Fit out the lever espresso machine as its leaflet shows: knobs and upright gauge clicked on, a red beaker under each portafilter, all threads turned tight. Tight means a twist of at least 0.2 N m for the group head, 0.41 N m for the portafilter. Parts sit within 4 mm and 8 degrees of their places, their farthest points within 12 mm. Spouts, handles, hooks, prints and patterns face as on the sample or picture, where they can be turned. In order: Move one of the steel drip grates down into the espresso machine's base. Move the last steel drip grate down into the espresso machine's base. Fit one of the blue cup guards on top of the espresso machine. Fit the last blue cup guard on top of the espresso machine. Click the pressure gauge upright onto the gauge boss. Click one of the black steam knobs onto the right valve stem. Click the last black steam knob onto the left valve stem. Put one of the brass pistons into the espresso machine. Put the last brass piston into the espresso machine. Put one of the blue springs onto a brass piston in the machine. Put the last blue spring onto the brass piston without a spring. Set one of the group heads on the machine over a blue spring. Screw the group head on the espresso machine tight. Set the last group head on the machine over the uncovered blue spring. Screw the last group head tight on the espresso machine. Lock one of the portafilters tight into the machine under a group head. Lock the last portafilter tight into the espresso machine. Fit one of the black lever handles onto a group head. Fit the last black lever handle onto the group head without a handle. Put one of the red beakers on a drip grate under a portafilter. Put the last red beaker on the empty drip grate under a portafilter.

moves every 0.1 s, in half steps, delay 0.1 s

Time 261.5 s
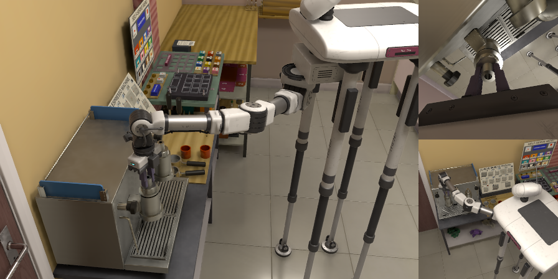C535 R452723507500600499562501579023e538677534

R500508500502612500500
R500508500502612500500
R500508500502614500500
R500506500502614500500
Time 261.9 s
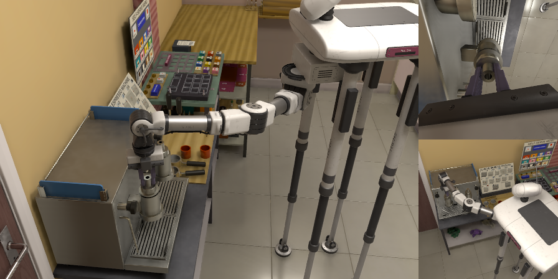C535 R452723507499600499600501509023e538678533

R500506500502612500500
R500506500502612500500
R500506500502614500500
R500506500502606498500
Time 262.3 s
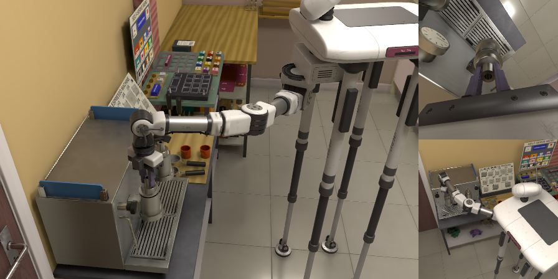C535 R452723507499600499574500433023e538679533

R500506500500568498500
hold
hold
hold
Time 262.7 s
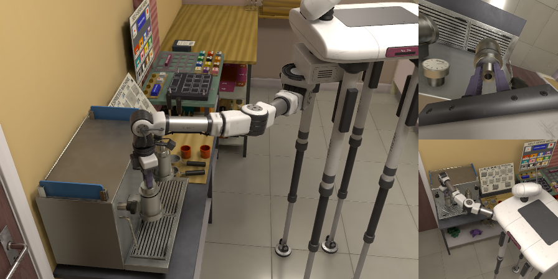C535 R452723507499600499542500409023e538679533

R500504500500500500540
R500502500500492500500
R500502500500450500500
R500502500500406500500
R500500500502384500500
